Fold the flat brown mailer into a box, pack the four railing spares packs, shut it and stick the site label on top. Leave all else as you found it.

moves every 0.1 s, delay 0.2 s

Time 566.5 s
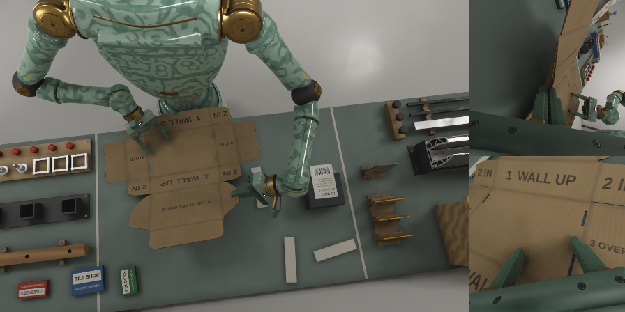C576 R429789331547568443423500436075e333740371 L497763285415550486451431553002e557739364

L494483530472516503500
L493487532472517502500
L493490533473517502500
L492494535472517499500
L491499536472515496500e489511527
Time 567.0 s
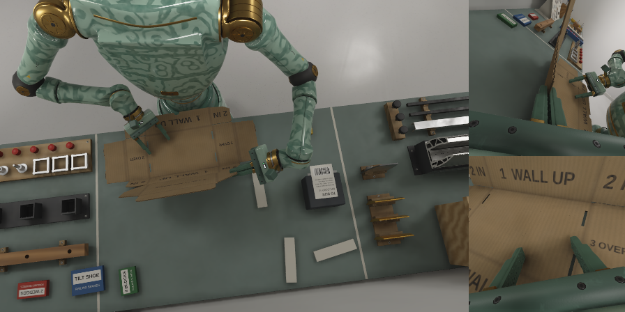C576 R429789331547568443423500436075e333740371 L495753301408536484473472592002e556744381

L490503538472514495500e486511530
L490506538472514494500e485510531
L490512539472511493500e475512539
L490518540471507493500
L490523540470504493500
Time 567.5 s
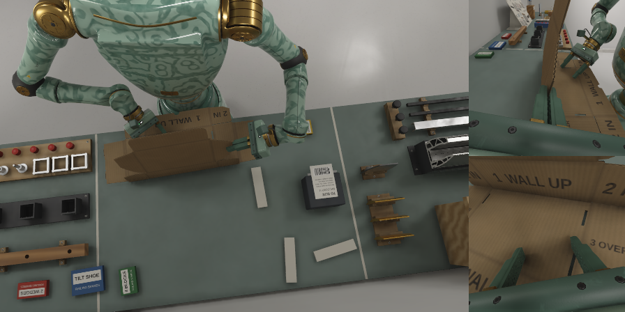C576 R429789331547568443423500436075e333740371 L492752322408536483494529595002e547750401

L491525537471503494500
L493519523482502496500
hold
L497504499500501499500
hold
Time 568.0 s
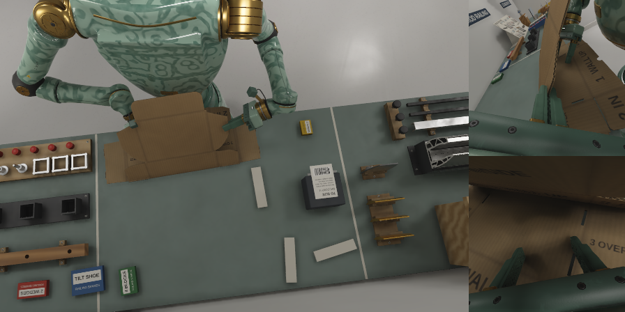C576 R429789332547568443423500436075e333740371 L489759338410533471500566575002e526752424

hold
L497502497502505496500e508503489
L497501496502509493500
L497500495501510492500
L497500495501509492500
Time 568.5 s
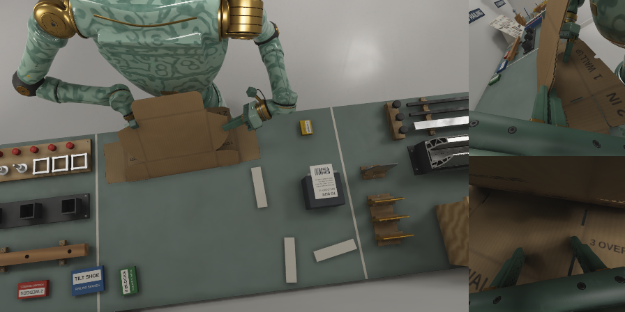C576 R429789332547568443423500436075e333740371 L489759338411539477509565575002e530752420

L497501496501506495500
hold
hold
hold
hold
hold
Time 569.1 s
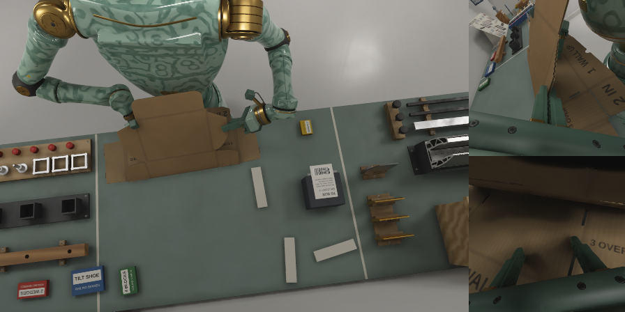C576 R429789332547568443423500436075e333740371 L489759337412545484520564574002e537752415

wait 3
L498503498501499501500
L498504500501493507500
L499505500503486513500
L500498487513487512500
L502490472523492509500e524503470
L504488464528495507500e537501456
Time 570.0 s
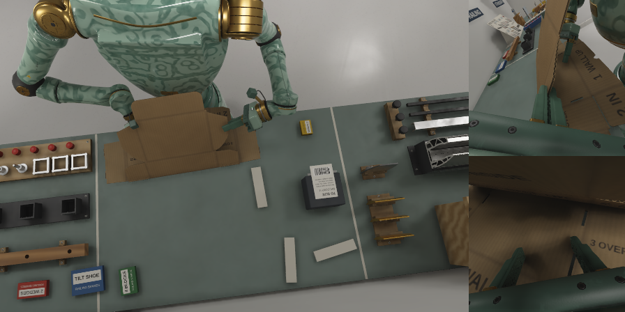C576 R429789332547568443423500436075e333740371 L490758336410534474499560580002e531752420

L504489462529495507500e537497453
L505494462529494506500e532494453
L505498461529494505500e527491453
L506502460529495505500e522489453
L506505460530495504500e517488453
